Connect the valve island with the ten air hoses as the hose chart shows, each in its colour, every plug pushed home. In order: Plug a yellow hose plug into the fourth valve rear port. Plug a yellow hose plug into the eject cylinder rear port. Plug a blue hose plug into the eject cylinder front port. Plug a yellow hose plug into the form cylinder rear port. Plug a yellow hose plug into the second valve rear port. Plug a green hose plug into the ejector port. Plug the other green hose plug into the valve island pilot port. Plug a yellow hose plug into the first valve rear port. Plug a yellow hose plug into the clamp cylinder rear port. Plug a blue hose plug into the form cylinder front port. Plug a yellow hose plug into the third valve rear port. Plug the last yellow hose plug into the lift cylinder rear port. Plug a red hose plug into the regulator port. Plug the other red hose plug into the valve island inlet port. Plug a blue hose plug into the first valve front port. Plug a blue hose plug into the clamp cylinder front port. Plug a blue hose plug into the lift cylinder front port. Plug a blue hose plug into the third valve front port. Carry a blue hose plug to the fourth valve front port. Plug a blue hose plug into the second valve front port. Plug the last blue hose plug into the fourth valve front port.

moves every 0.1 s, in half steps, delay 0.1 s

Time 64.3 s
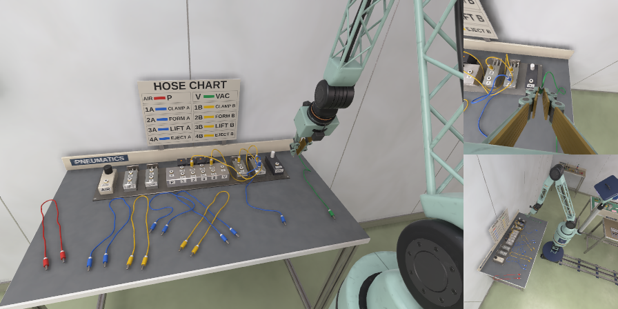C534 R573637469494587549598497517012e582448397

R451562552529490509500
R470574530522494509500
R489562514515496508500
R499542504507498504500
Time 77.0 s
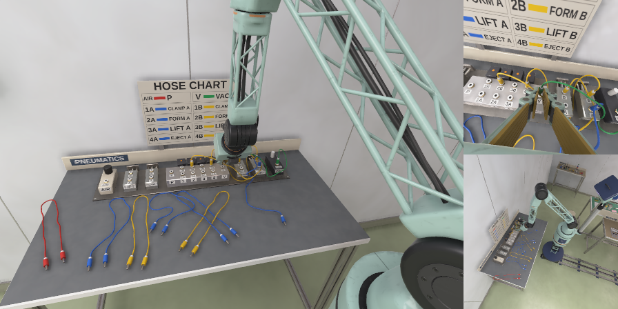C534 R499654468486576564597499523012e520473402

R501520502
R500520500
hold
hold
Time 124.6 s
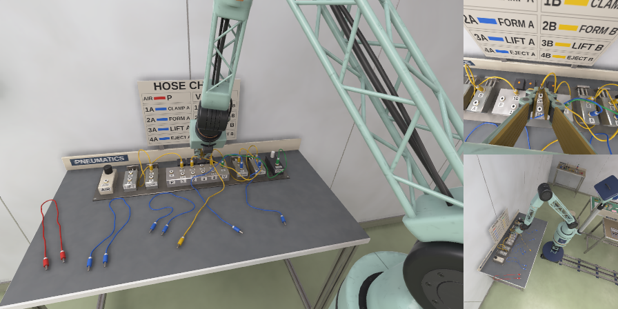C534 R476648468484578561598503521012e512469391

R502522500503498497500
R500514500
hold
hold
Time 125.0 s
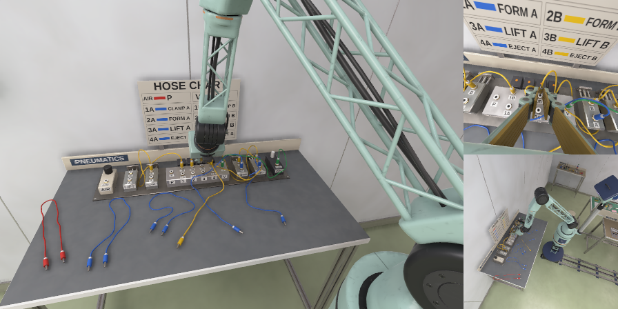C534 R476654468485576564597500523012e507475394

hold
hold
R502508500
R501516502500500498500
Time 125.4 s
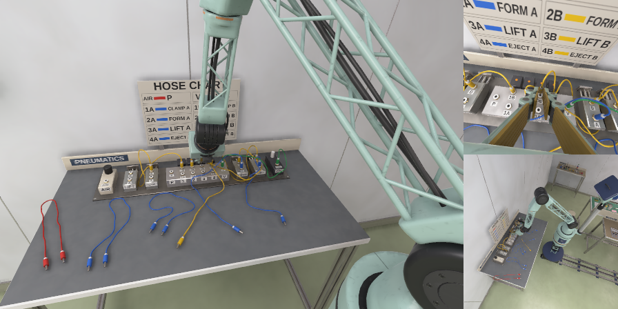C534 R476654468485576564597500523012e507475394

R500520502
R500520500
hold
R500510500
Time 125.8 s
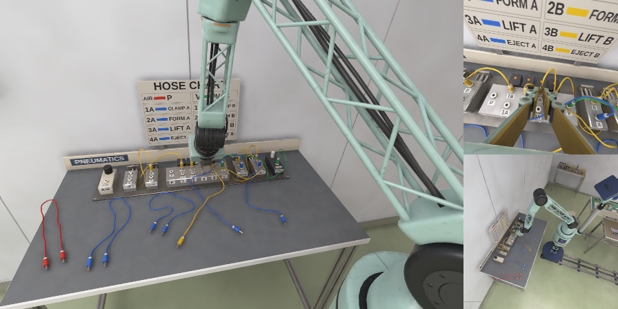C534 R476657468486575564597499523012e506478396

hold
hold
R500510500
R500518500
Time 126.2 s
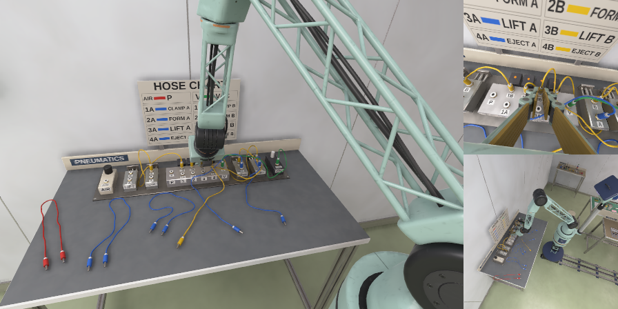C534 R476658468486576564597499523012e505479396

R500522500
R500522500
R500520500
R502512500
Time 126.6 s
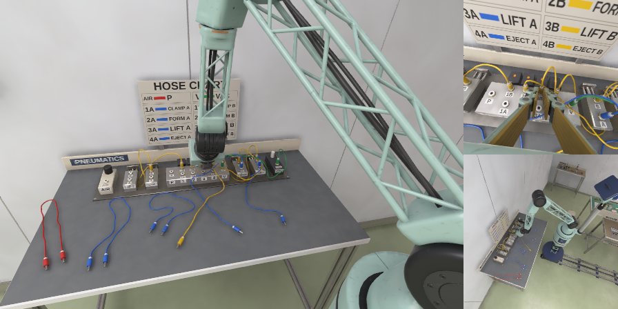C534 R476661469485574565597499523012e504482397

R502506500
R500500500
R500500500
hold
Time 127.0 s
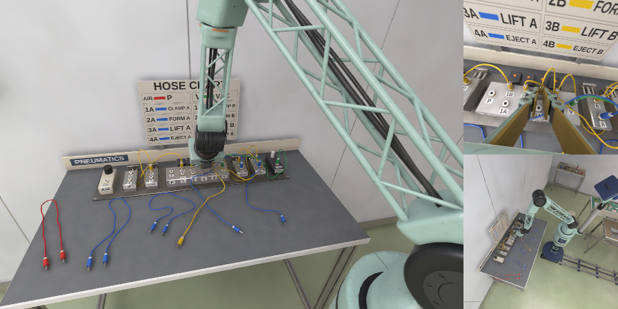C534 R476660469486576564597499523012e504481397

hold
R500500500500500500514
R500500500498500500510
hold
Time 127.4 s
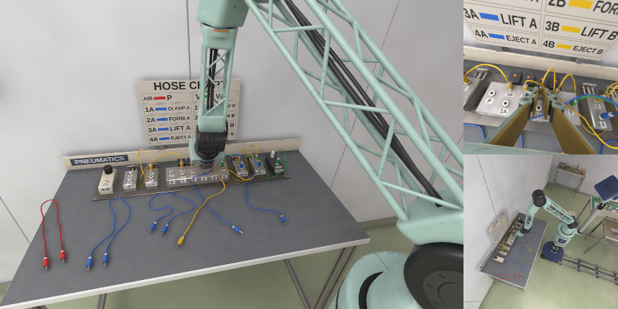C534 R476661468485575564597500523012e504481397

hold
hold
hold
R502490492
R505472479496502501500
